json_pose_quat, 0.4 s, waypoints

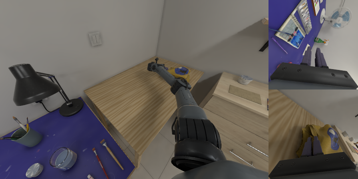R 125 -982 86, -70 -63 -33, -61 28 74, 9. L 543 321 176, 89 20 -41, 40 9 91, 18. Base. Head -72 42. Camera 186 -79 559, 23 -71 -67, -95 -31 0
{"right": {"position": [0.125, -0.982, 0.086], "rotation": [0.577, 0.596, -0.556, -0.049], "gripper": 0.009}, "left": {"position": [0.543, 0.321, 0.176], "rotation": [0.340, 0.523, 0.656, 0.426], "gripper": 0.018}, "base": [0.000, 0.000, 0.000], "head": [-1.255, 0.734]}

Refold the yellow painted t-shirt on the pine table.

{"right": {"rotation": [0.573, 0.599, -0.557, -0.043], "gripper": 0.024}, "base": [0.000, 0.001, 0.000], "head": [-1.253, 0.734]}
